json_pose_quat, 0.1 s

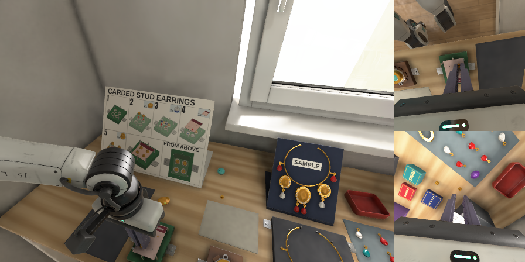R 253 -641 59, 1 -14 -99, 99 12 0, 21. L 349 105 43, 0 0 -100, 40 92 0, 7. Base. Camera 157 -10 516, 80 -9 -60, -11 -99 0
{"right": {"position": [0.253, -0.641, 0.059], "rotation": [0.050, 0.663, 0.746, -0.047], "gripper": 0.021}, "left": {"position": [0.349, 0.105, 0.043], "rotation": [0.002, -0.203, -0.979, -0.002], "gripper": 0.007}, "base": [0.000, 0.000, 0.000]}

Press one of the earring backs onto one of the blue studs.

{"left": {"position": [0.349, 0.105, 0.040], "gripper": 0.022}}
